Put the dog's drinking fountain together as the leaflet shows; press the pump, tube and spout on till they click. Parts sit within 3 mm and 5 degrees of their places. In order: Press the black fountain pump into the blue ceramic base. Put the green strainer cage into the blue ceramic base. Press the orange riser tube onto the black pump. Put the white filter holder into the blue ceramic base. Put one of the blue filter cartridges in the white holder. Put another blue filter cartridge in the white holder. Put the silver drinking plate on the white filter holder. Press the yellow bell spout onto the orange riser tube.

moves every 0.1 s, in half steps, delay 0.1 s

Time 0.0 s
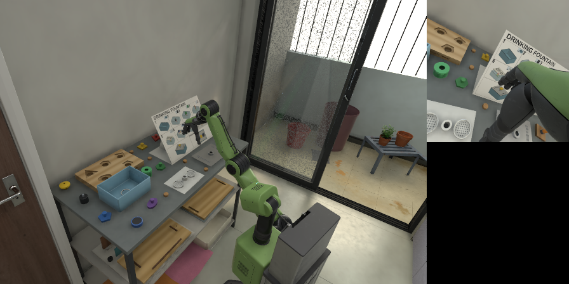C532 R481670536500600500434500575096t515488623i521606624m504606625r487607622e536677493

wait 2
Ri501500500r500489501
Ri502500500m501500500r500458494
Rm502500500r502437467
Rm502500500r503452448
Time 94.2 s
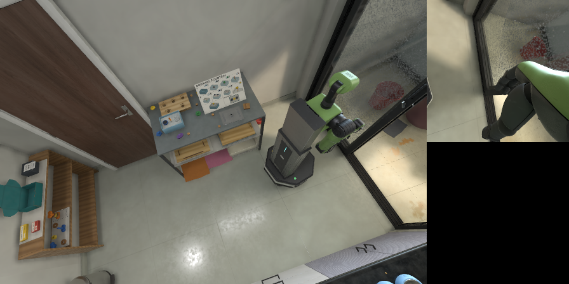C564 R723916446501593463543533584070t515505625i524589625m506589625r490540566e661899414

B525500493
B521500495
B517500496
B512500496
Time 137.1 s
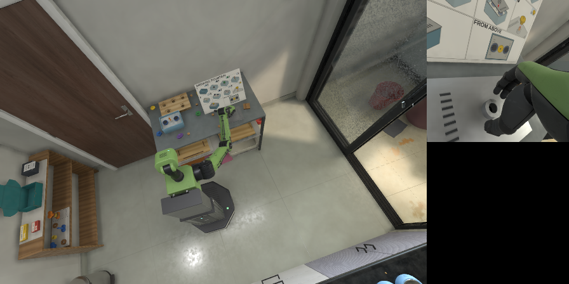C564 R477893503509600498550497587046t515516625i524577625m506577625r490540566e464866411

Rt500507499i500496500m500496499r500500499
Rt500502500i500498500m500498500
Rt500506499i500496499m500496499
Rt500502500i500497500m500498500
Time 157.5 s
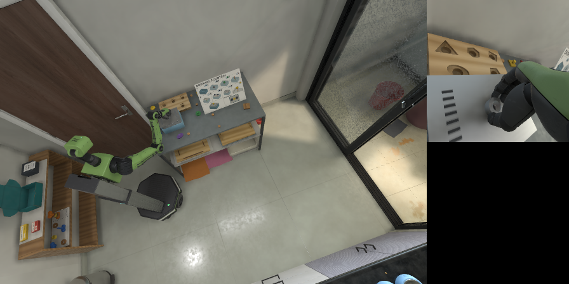C564 R337865493508600501540495592025t515527624i524567625m506567625r490543556e317870420

R500508498
R500508500500502502500
R500510500502504502500
R500510500502504502500
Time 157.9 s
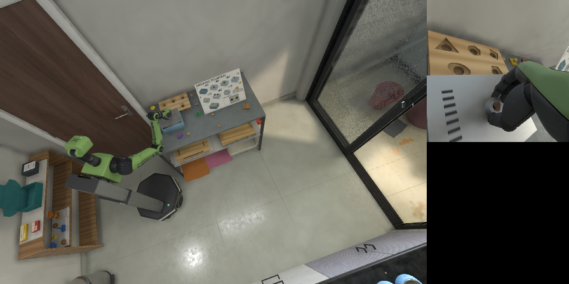C564 R337867493507600501541496591025t515527624i524567625m506567625r490543556e317871419

R500508498
R500508498500502502500
R500508500
R500508500
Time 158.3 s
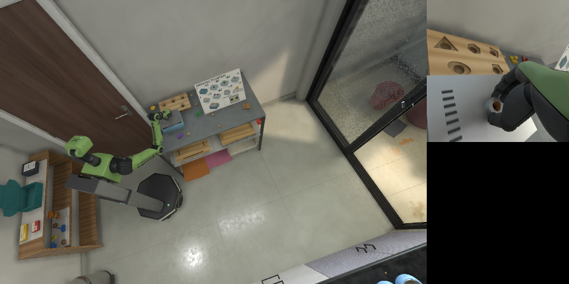C564 R337870493506600501543496590025t515527624i524567625m506567625r490543556e317872418

R500508500
R498506500
hold
R500500500500502500500
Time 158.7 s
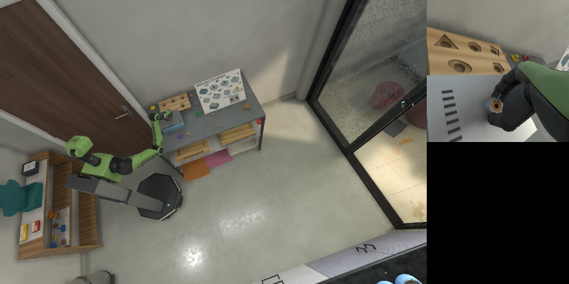C564 R337871493506600501543496590025t515527624i524567625m506567625r490543556e317873417

hold
R500498498
R498500498
R500504500
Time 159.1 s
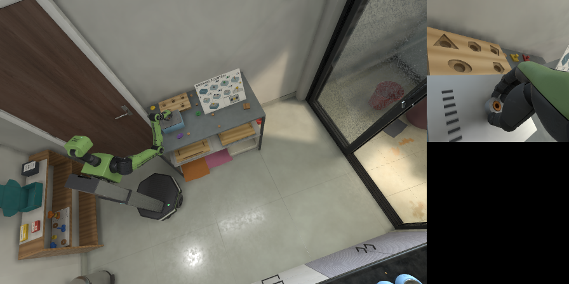C564 R337871493506600501544496590025t515527624i524567625m506567625r490543556e317873417

R500506500502500500500
R500508500
R500508500500500500500
R498508500498498498500
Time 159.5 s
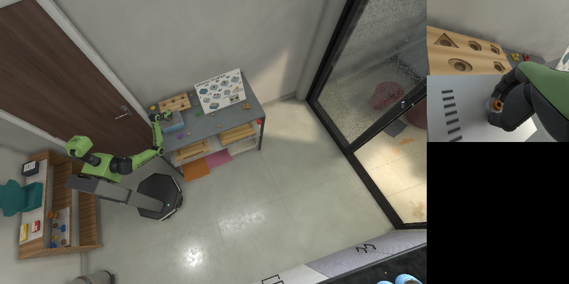C564 R337873493506600502544496590025t515527624i524567625m506567625r490543556e317874416

R498506500500496498500
hold
hold
Rt502522493i498487496m500490496
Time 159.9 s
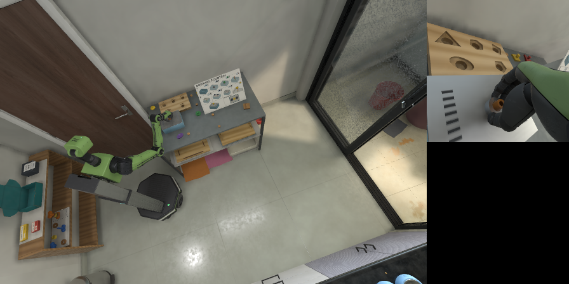C564 R337875493507600502543495590026t515526624i524567625m506567625r490543556e316875415

Rt501508498i499496499m500496499
Rt500499500i500501500m500501500
Rt500498500i500502500m500502500
Rt500497500i500503500m500503500
Rt500497500i500504500m500504500
Rt500494500i500506500m500507500r500498504
Rm500504500r500497506
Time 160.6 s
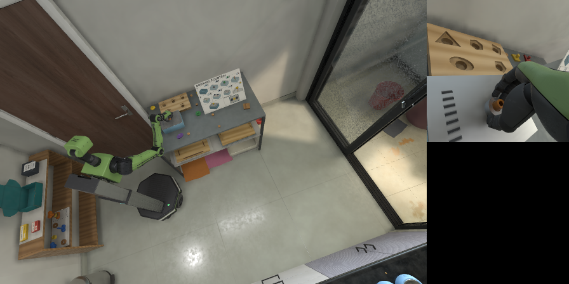C564 R337874493507600502543495590035t515522624i524572626m506572625r490543556e316875415

Ri500502500r500497507
Rr500499505
Rr500500504
R500486500t500500501
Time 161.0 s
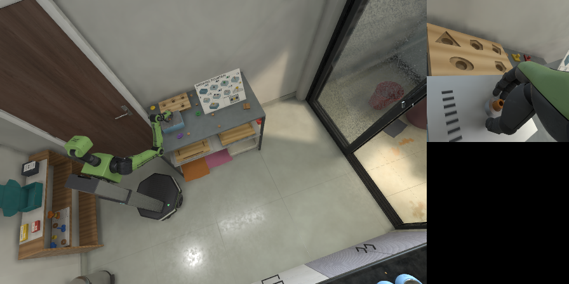C564 R337874493507600502543495590042t515518624i524575626m506575625r490540564e316875415

R498470500t500496501i500504500m500504500
R496460504500496498500t500488500i500513500m500513500
R491460509500492496500t500488500
R480472518503484492500
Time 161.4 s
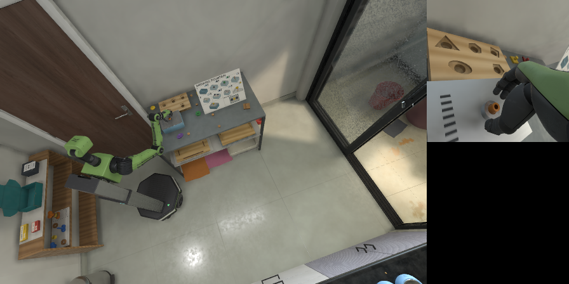C564 R336868493508600502541495591058t515511625i524584626m506584626r490540566e317871419

R469486525505476490500
R463496533507472487500
R458498538507470487500
R456504542507468485500
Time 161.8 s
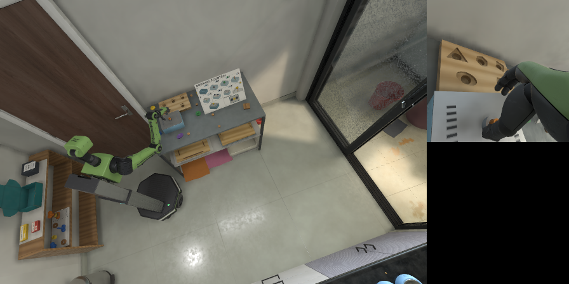C564 R330865499515599508522488597068t515505625i524588626m506588625r490540566e310871422

R454506544507468485500
R449508547507468485500
R447510551507468487500
R440514557505468486500
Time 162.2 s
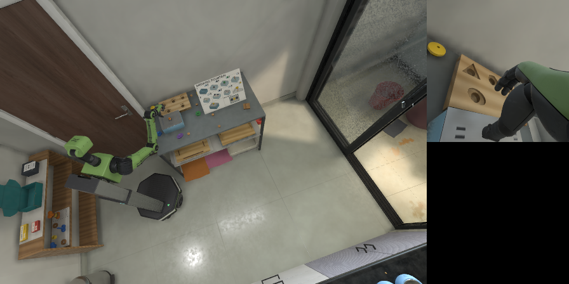C564 R320866510523596518497482598068t515505625i524588626m506588625r490540566e301871424

R436518560503468486500
R432522564501468488500
R427526567499470488500
R425528567495470489500
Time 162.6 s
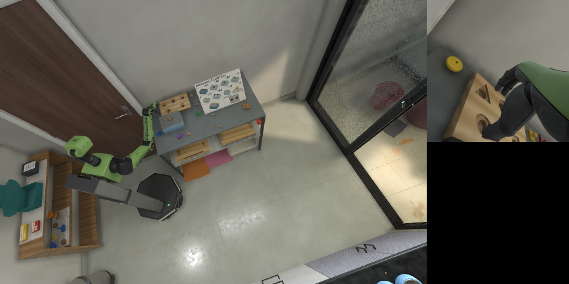C564 R306871523527593525472483594068t515505625i524588626m506588625r490540566e292867429

R424532563491472491500
R424532557493474491500
R429530550493476491500
R438526540497480492500
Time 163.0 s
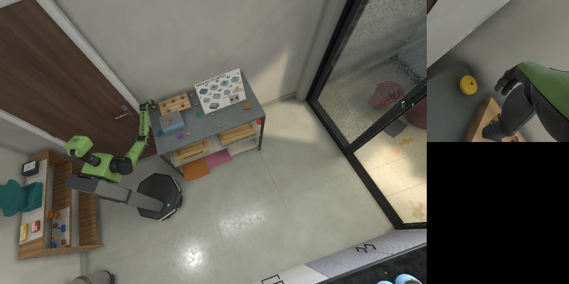C564 R290878537529592526452491587068t515505625i524588626m506588625r490540566e286856437

R449520531501482492500
R462514521501486494500
R475506512502492496500
R485504505502496498500
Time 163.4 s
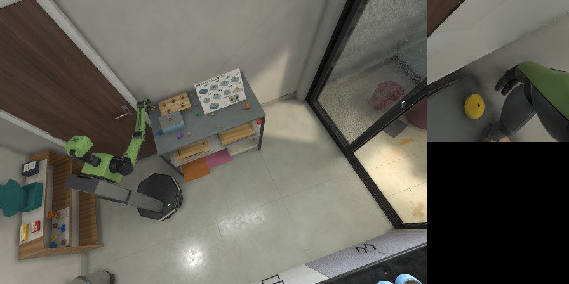C564 R280881543531591528441495581068t515505625i524588626m506588625r490540566e283850440

hold
hold
R500516500
R500532498
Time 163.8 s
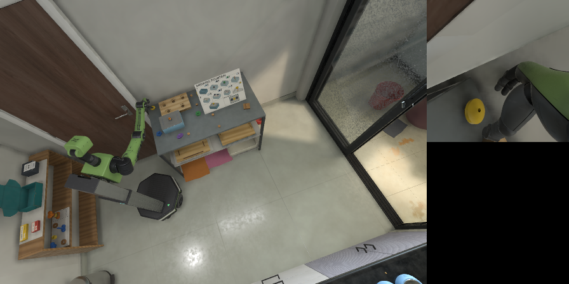C564 R279882543531590530440494580068t515505625i524588626m506588625r490540566e282850439

R500542498
R500544500t500504500i500497500m500496500
R500540500t500505500i500496500m500495500
R500530498i500496500m500495500
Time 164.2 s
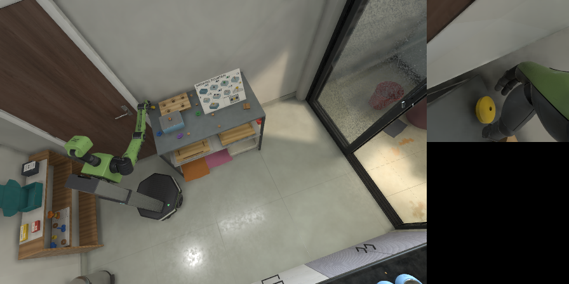C564 R279891543531590529441495580064t515507625i524586626m506586625r490540566e283852439

R500516498t500504500i500496500m500497500
R500506500t500506500m500497500
Rt500502500m500499500
Rt500505500i500497500m500496500
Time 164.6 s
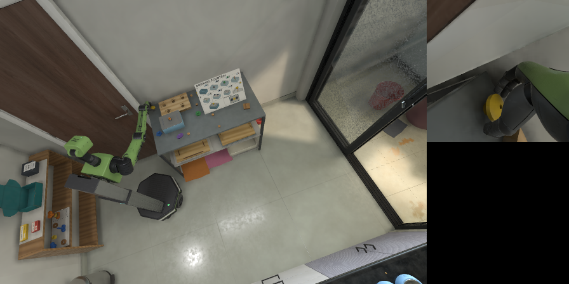C564 R279894543531590529441495580054t515513625i524582626m506581625r490540566e283852438

Rt501514498i499492499m500491498r500500497
Rt500504500i500495500m500495500r500500501
Rt500499500i500495500m500499500r500500501
Rt500506500i500497500m500497500r500500501
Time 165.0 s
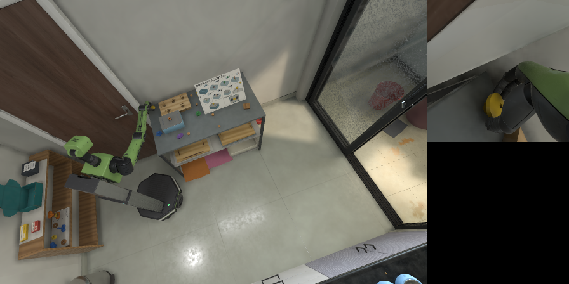C564 R279894543531590529441495580044t516518624i523577625m506577625r490540565e283852438

Rt501519496i499493499m500492498r500500497
Rt502529492i499489497m500488496
Ri499488497m500487496r500500497
Rt502528492i499485497m500484496r500500497
